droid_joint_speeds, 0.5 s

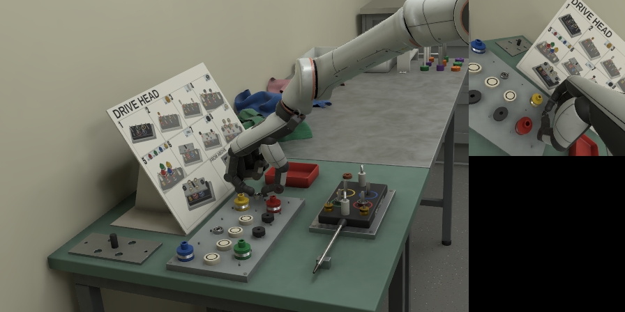R joints 43 22 95 22 40 -63, 601 -387 26, -1 -1 -100, 98 -21 0, 4, tips 24 46 155, 26 82 157, 9 62 100, -14 57 89, -30 56 80. Torso joints 357. Base. Camera 444 875 599, 15 -93 -35, -99 -12 -9

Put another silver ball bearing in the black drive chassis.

[0.23, -0.27, 0.14, 0.05, 0.45, -0.65, 1.00, 0.001, 0.006, -0.003, 0.001, -0.004, -0.002, 0.000, 0.001, -0.011, -0.001, 0.003, -0.009, -0.001, 0.003, -0.007, 0.000, 0.000, 0.000, 0.000]
